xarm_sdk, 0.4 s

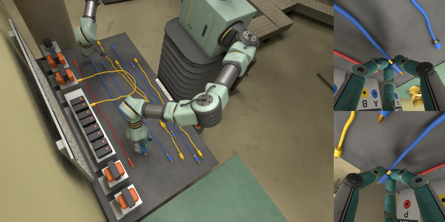R 554 -308 57, 2 -40 -92, 98 18 -6, 8, tips 0 -17 150, 8 6 148, -6 7 147. L 551 299 56, 2 40 -92, -98 17 6, 9, tips 0 18 150, 8 -6 148, -7 -6 147. Base. Camera 725 536 962, -36 -33 -87, -83 53 15
right.set_servo_cartesian([554.4, -307.8, 56.7, -176.2, 23.4, 102.1])
right.set_gripper_position(50)
right.move_thumb(0.0, -17.3, 149.7)
right.move_index(8.0, 5.8, 147.8)
right.move_middle(-6.4, 6.8, 147.4)
left.set_servo_cartesian([550.8, 299.4, 55.9, 176.3, 23.5, -101.5])
left.set_gripper_position(53)
left.move_thumb(0.0, 18.2, 150.0)
left.move_index(7.9, -5.8, 148.2)
left.move_middle(-7.2, -5.9, 147.2)
base.move(0.0, 0.0, 0.0)

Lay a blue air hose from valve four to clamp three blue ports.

right.set_servo_cartesian([442.1, -297.3, 91.3, -175.8, 27.5, 107.9])
right.set_gripper_position(0)
right.move_thumb(0.0, -5.7, 145.1)
right.move_index(5.1, -1.7, 144.7)
right.move_middle(-4.1, -0.5, 145.0)
left.set_servo_cartesian([438.7, 304.2, 90.5, 175.7, 27.3, -107.1])
left.set_gripper_position(0)
left.move_thumb(0.0, 7.8, 145.9)
left.move_index(7.2, -1.7, 147.3)
left.move_middle(-4.0, 1.7, 144.2)
base.move(-0.2, 0.0, 0.0)
